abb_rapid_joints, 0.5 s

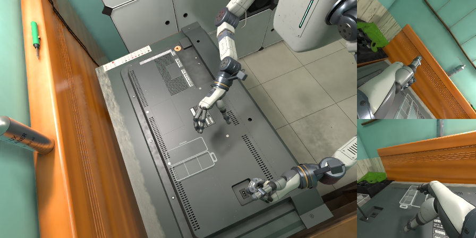R joints 40 6 -68 89 -3 -43 97, 483 190 178, 18 73 -66, 97 -3 23, 96, tips 15 -12 123, 21 106 124, 4 106 125, -13 107 122, -28 104 102. L joints -14 54 21 90 133 -24 12, 499 402 303, 66 -75 -2, -75 -66 3, 0, tips 66 -94 80, 22 -44 71, 5 -45 71, -11 -41 69, -29 -44 71. Torso joints 548. Camera 620 459 917, -3 -43 -90, -92 37 -15
T_ROB_R: MoveAbsJ [40.4,6.1,-67.6,88.6,-2.9,-43.3,97.5], vmax, fine, tool0;
T_ROB_R: g_MoveTo 96.0;
T_ROB_R: Set_thumb [15.0,-12.0,123.1];
T_ROB_R: Set_index [21.1,105.6,124.2];
T_ROB_R: Set_middle [3.9,106.3,125.3];
T_ROB_R: Set_ring [-12.5,106.7,121.6];
T_ROB_R: Set_little [-28.1,104.4,102.2];
T_ROB_L: MoveAbsJ [-14.1,53.6,21.0,90.0,133.2,-24.2,12.4], vmax, fine, tool0;
T_ROB_L: g_MoveTo 0.0;
T_ROB_L: Set_thumb [66.0,-94.5,79.8];
T_ROB_L: Set_index [22.5,-44.3,70.6];
T_ROB_L: Set_middle [4.7,-44.5,71.0];
T_ROB_L: Set_ring [-11.5,-41.2,69.0];
T_ROB_L: Set_little [-28.6,-44.2,70.8];
Set_torso [547.8];

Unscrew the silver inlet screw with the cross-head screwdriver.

T_ROB_R: MoveAbsJ [40.5,6.0,-67.6,88.5,-2.9,-43.3,97.5], vmax, fine, tool0;
T_ROB_L: MoveAbsJ [-9.7,53.5,20.7,83.2,135.3,-37.4,9.3], vmax, fine, tool0;
T_ROB_L: Set_thumb [63.7,-96.1,79.8];
T_ROB_L: Set_index [21.9,-45.1,67.9];
T_ROB_L: Set_middle [4.7,-45.5,67.0];
T_ROB_L: Set_ring [-11.5,-41.4,66.3];
T_ROB_L: Set_little [-28.7,-44.4,69.9];
